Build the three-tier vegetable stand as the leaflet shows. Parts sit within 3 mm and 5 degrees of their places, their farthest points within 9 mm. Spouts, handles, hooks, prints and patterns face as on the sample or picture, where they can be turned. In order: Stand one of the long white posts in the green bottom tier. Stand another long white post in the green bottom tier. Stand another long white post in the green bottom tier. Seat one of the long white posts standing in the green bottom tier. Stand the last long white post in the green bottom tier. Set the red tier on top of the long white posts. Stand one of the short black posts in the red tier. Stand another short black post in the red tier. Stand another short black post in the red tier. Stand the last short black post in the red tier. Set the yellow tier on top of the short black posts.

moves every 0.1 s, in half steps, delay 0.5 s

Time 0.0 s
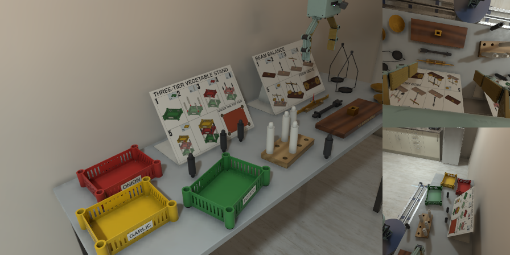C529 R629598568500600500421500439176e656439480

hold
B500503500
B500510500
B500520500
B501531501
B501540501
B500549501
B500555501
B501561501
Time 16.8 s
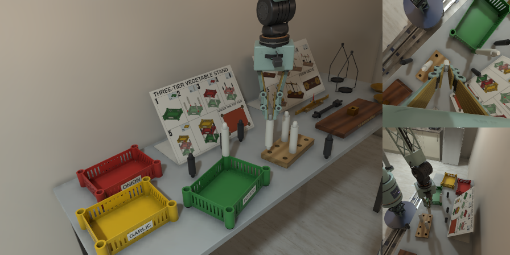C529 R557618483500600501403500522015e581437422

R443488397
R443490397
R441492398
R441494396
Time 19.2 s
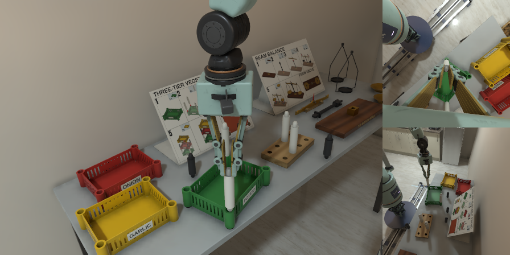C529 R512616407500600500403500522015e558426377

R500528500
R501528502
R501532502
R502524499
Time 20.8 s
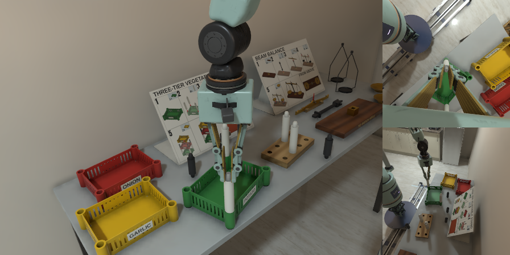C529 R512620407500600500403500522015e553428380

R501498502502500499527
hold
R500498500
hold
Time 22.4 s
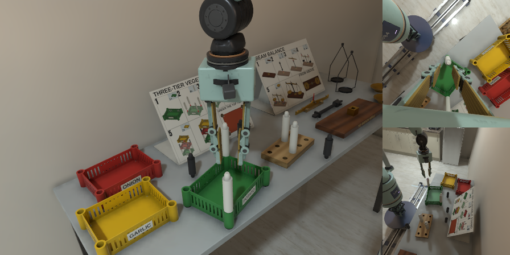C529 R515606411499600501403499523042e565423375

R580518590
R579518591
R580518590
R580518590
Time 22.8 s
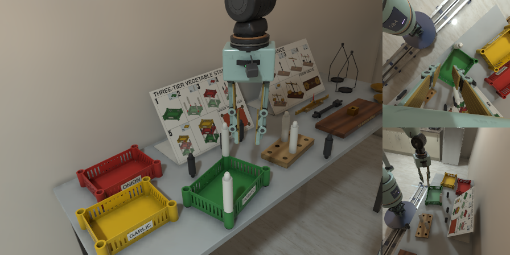C529 R530605429498600499403499523042e575422380

R580520590
R579520588
R579522588
R579522591
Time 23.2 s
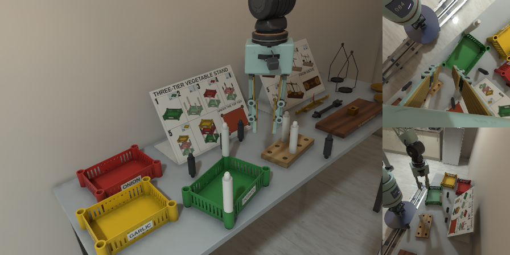C529 R546608447498600498403498523042e580424392

R576526588
R574532582
R561534566
R542536546
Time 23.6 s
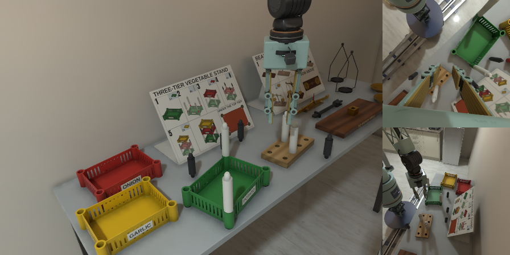C529 R562612465498600498403499523042e586427405

R520528525
R508516509
hold
hold
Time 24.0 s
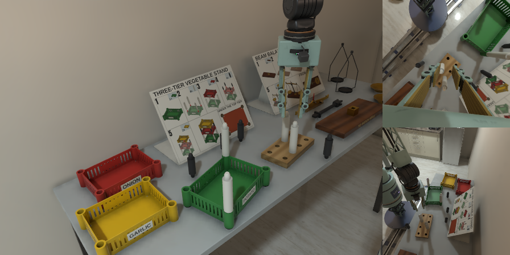C529 R577617482498600498403499523042e592433419

hold
R502512499
R503524500
R501534502
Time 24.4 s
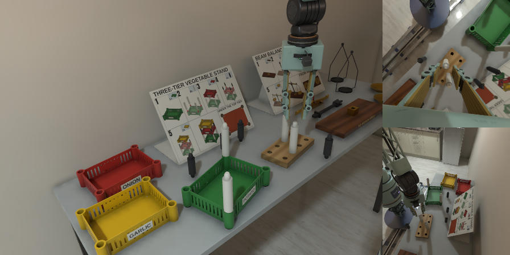C529 R581622486499600499403500523042e594437426

R500532500
R500524500
R500514500
R500506500
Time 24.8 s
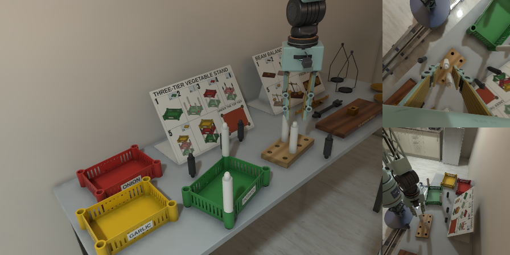C529 R581623486500600500403500523042e594437426

R500502500
hold
hold
R500500500500500500460
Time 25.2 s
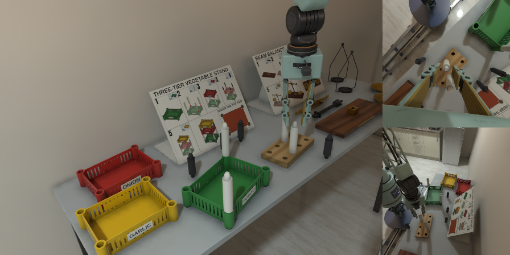C529 R581629486500600500403500523042e593440431

R500500500500500500460
R500500500500500500460
R500500500500500500460
hold
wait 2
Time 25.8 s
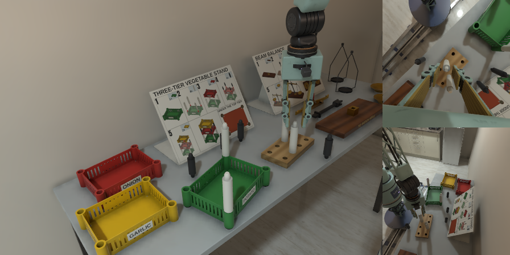C529 R581630486500600500403500523042e592441432

hold
R500488500
R500466500
R494448492
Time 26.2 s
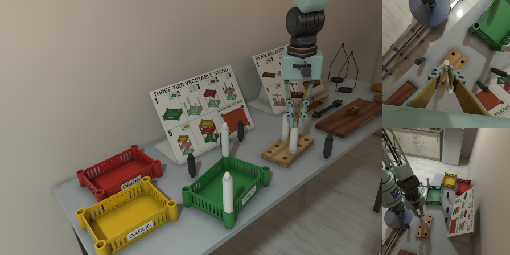C529 R581630486500600500403500523015e592441432

R480442478
R459448459
R441460440
R431472427
R428476424
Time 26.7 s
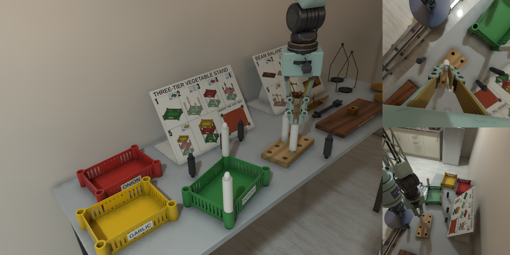C529 R581625486500600501403500523015e593439429

R428476424
R428476427
R428482427
R433490430
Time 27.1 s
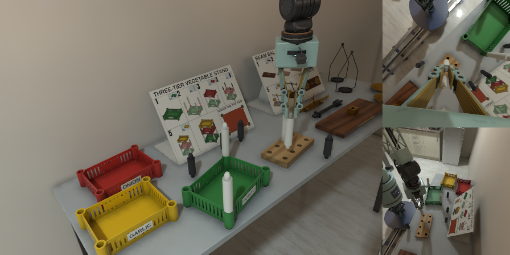C529 R572616477501600502403501523015e590432416

R446502443
R464516462
R482520481
hold
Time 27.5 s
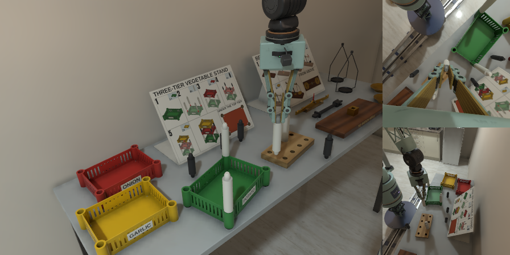C529 R557610461502600502403501523015e584427403

hold
R501500502
hold
hold
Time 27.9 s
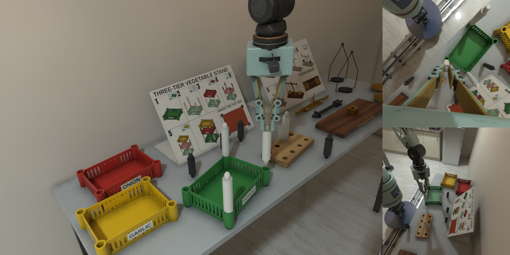C529 R547611451501600502403501523015e578426397

R502510499
R505518496
R504524499
R502520499
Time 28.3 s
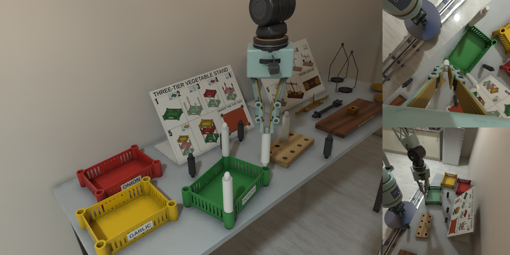C529 R547612451500600500403500523015e578426398

R500520500
R500518500
R500520500
R498524501
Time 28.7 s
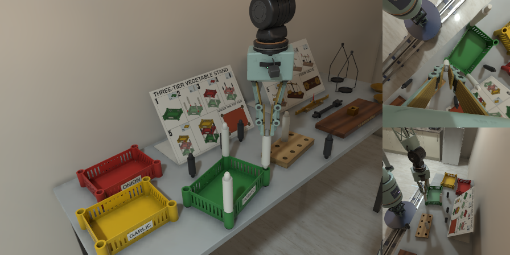C529 R547615450500600500403500523015e577427400

R498526501
R500526500
R500528500
R500532500
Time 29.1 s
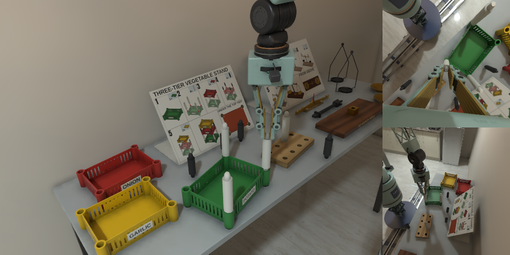C529 R548618450500600500403500523015e576428403

R501524502
R501516502
R501506502
R501498502
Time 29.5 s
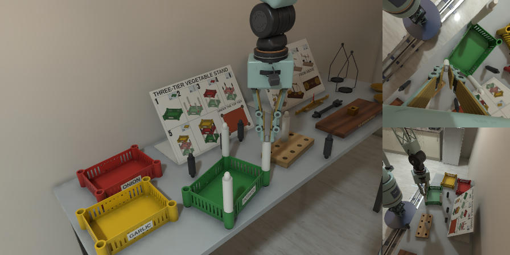C529 R547620450500600500403500523015e574430405

R501496502
R500496500
hold
hold
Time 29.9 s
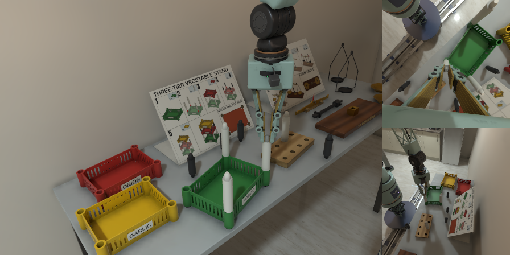C529 R547620450500600500403500523015e574430405

R500498500500500500527
hold
hold
hold
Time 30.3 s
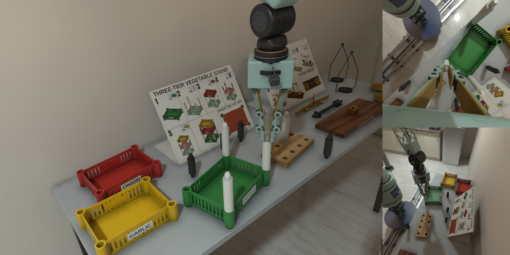C529 R547620450500600500403500523015e574430405

hold
hold
R500496500
R500478500
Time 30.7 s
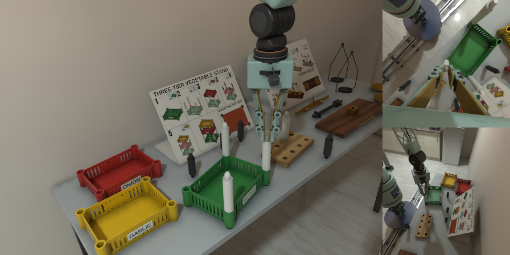C529 R547620450500600500403500523019e574430405

R497456503
R484440513
R467438526
R444456545
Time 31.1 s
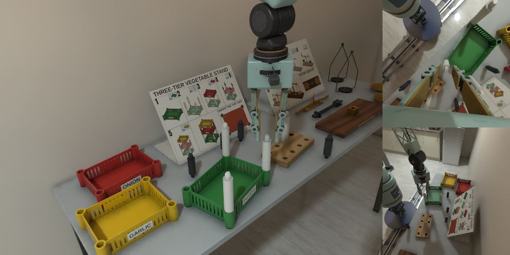C529 R547620450500600500403500523042e574430404

R427476559
R417496569
R417502569
R422512566
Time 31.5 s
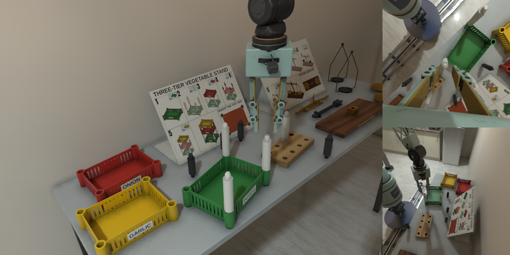C529 R545610452500600501403500523042e578426398

R428522558
R450530540
R474530521
R491520508
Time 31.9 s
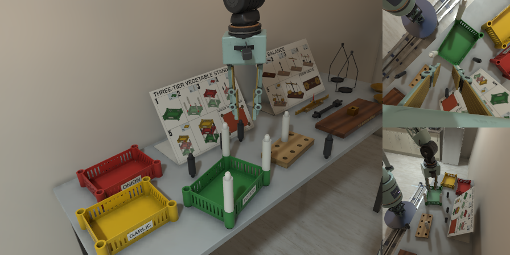C529 R531605464501600500403501523042e573428401

hold
R500500500
hold
R500504500
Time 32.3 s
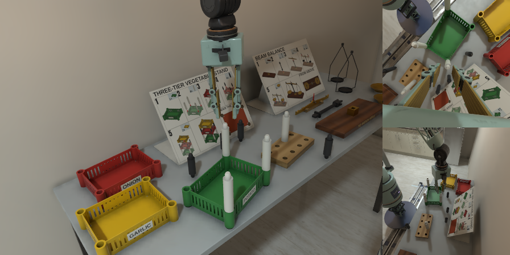C529 R518610474502600499403502523042e563436411

R499512498
R497524497
R497532497
R499532498
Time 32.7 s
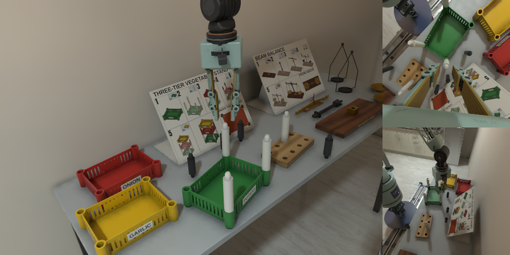C529 R517611475500600500403500523042e562437412

R499524498
R500514500
R500506500
R500502500
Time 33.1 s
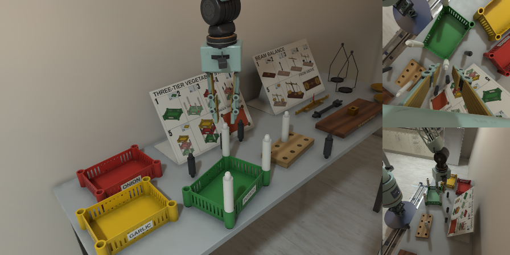C529 R517615475500600500403500523042e561438413

hold
hold
R500500500500500500460
R500500500500500500460
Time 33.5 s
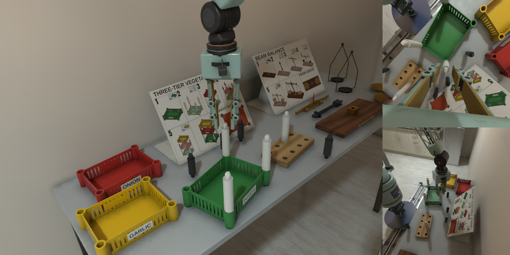C529 R517619474500600500403500523042e559440416

R500500500500500500460
R500500500500500500460
hold
hold
hold
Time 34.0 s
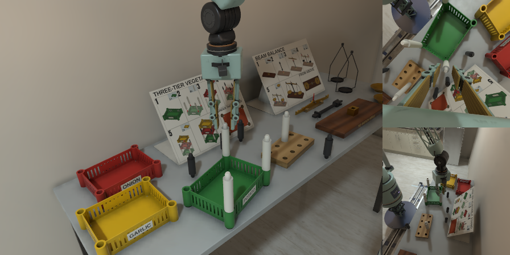C529 R517619474500600500403500523042e558440416

R500502503
R501504504
R501506507
R501510507
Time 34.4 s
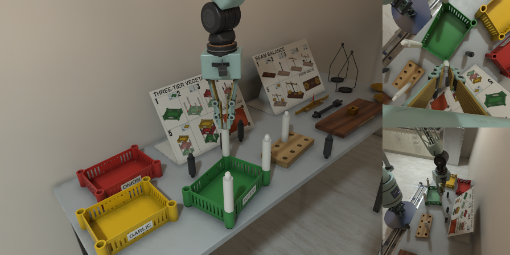C529 R517619474500600500403500523015e558440416

R501518504
R500524503
R501532502
R501536502
R500526500
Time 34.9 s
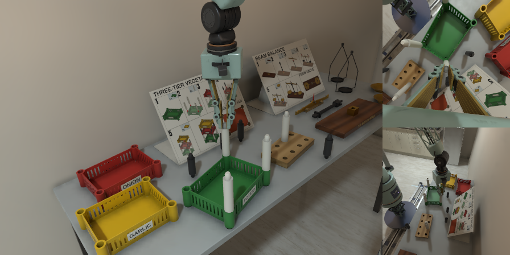C529 R517619475500600500403500523015e558441417

R500516500
R501506502
R501498502
R501496502
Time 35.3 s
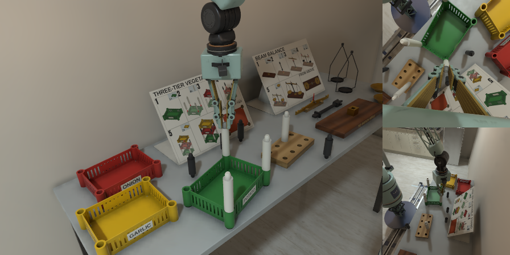C529 R517620475500600501403500523016e558441417

R500496500
hold
hold
hold
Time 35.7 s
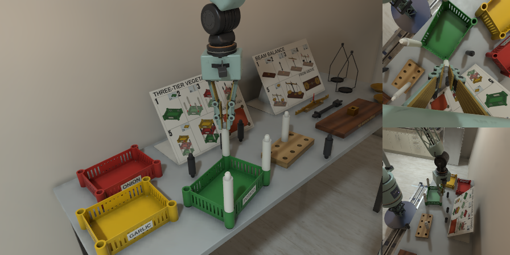C529 R517620475500600500403500523015e558441417

hold
hold
R500496500
hold
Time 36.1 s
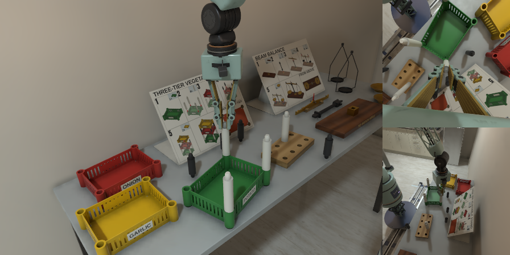C529 R517620475500600500403500523015e558441417

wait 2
R500506500
R500512500
R500516500
R500520500
R500526500
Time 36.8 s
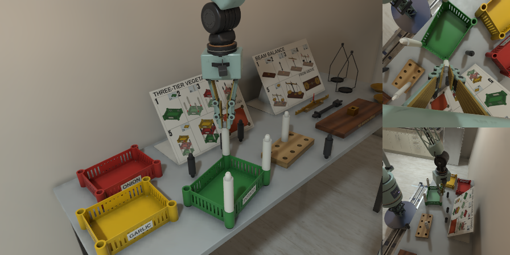C529 R517620475500600500403500523015e558441417

R500530500
R500536500
R500538500
R500532500
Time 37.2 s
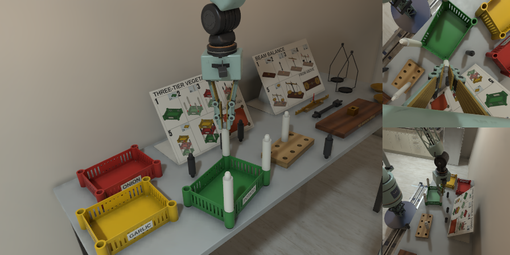C529 R517620475500600501403500523015e558441417

R500524500
R500510500
R500498500
R500494500
hold
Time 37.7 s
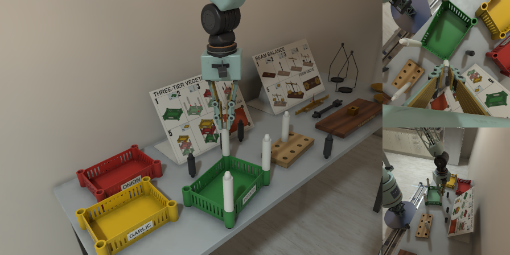C529 R517620475500600501403500523014e558441418

hold
hold
R501498502500500500527
hold
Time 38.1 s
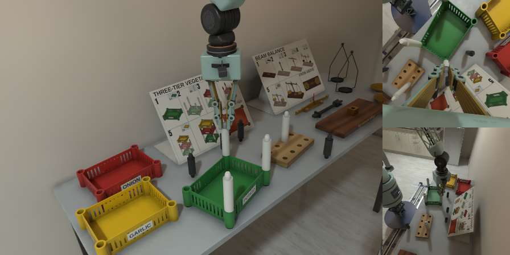C529 R517620475500600500403500523014e558441417

hold
hold
hold
hold
R500488500
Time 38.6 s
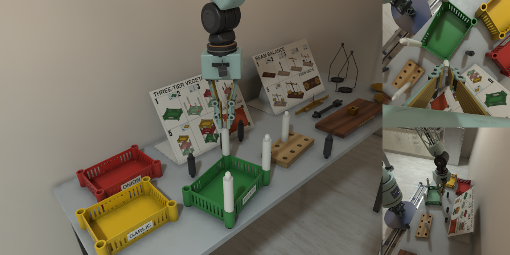C529 R517620475500600500403500523015e558441417

R500466500
R511440504
R527426511
R551432525
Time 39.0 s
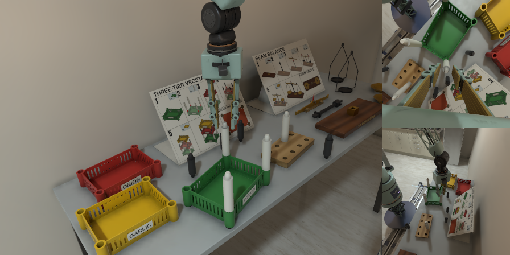C529 R517619476500600500403500523042e559441417

R574456538
R590486548
R594508550
R596520549
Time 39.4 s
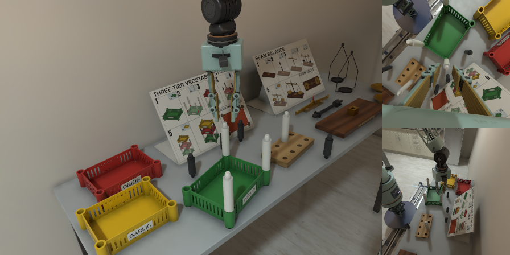C529 R518611476500600501403500523042e561438413

R597526550
R597528550
R594530550
R594530550
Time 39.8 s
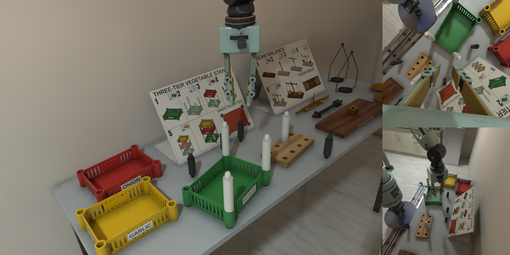C529 R534603484499600500403499523042e572433411

R594528550
R591532545
R582540541
R564544531
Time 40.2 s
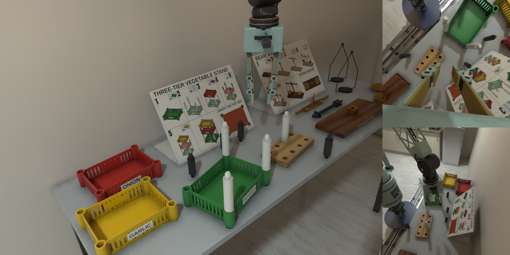C529 R554608494499600499403499523042e581435419

R538542518
R515532509
hold
R500506500
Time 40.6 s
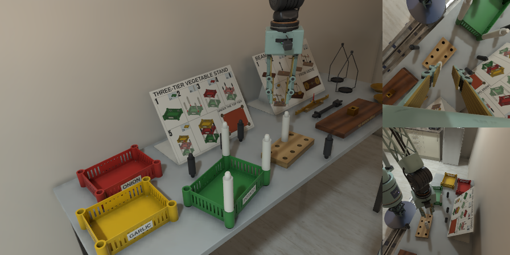C529 R572614504499600499403499523042e590439429

hold
hold
R500500500500500500500
R500502500
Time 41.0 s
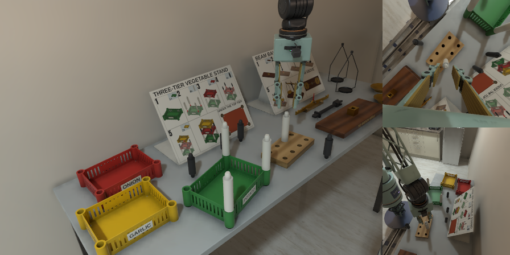C529 R579621508499600500403499523042e594443436

R502512499
R502524499
R502532499
R500532500
R499524498
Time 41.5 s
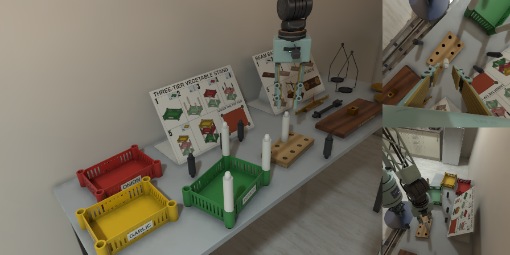C529 R579622507500600500403500523042e593444436

R500516500
hold
hold
hold
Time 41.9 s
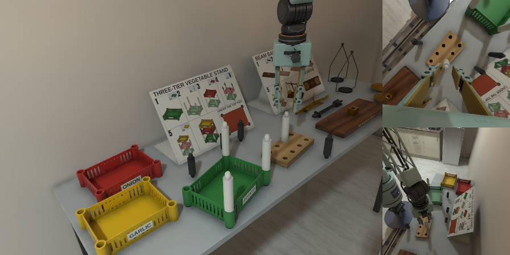C529 R579626507500600500403500523042e593446439

R500500500500500500460
R500500500500500500460
R500500500500500500460
R500500500500500500468
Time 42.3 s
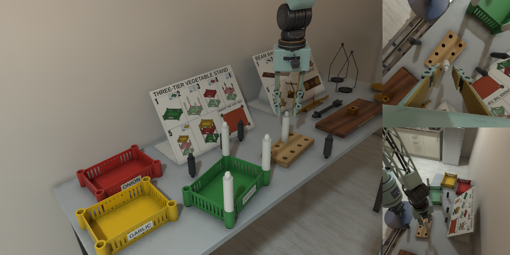C529 R579630507500600500403500523042e592448441

hold
hold
R500496500
R499476498
R496454495
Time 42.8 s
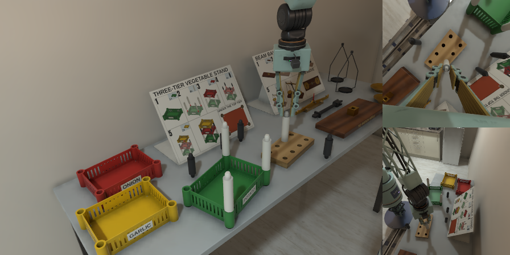C529 R579630507500600500403500523018e592448441

R480438485
R460438470
R438452452
R423470439
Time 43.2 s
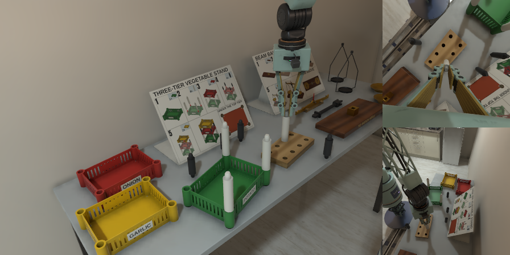C529 R579629507500600500403500523015e592447441

R412486432
R412488432
R411492431
R412492432
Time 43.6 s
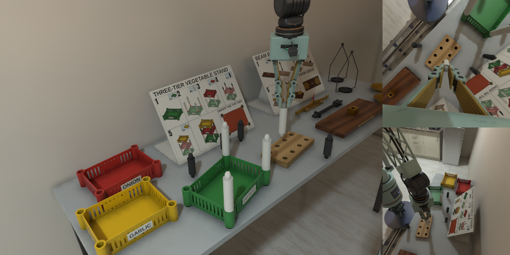C529 R574617503500600501403500523015e591441432

R412492432
R412492432
R412494432
R412494432
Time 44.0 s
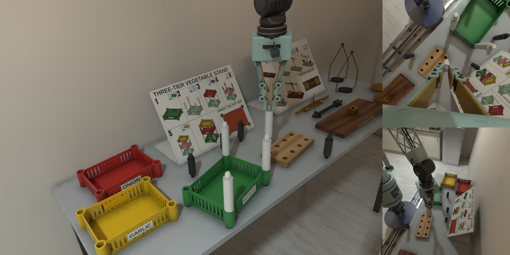C529 R556613489501600502403501523015e582436421

R412492432
R411492431
R412494432
R412496432
